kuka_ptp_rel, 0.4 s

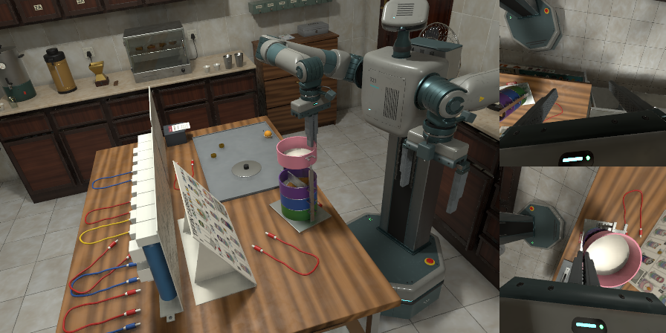R joints 113 9 -92 93 -67 90 -7, 533 62 279, -1 0 -100, 100 2 -1, 3. L joints -19 123 22 100 121 -84 21, 507 502 305, 0 0 -100, 0 100 0, 128. Torso joints 688. Base. Camera 1219 963 915, -37 -76 -53, -86 49 -11

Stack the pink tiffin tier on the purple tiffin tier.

R: PTP_REL {A1 0.07, A2 -0.09, A3 -0.79, A4 0.07, A5 0.02, A6 -0.76, A7 -0.15}
R: GRIP(0.0)
L: PTP_REL {A1 -0.01, A2 -0.04, A3 -0.01, A4 -0.07, A5 -0.01, A6 -0.03, A7 -0.08}
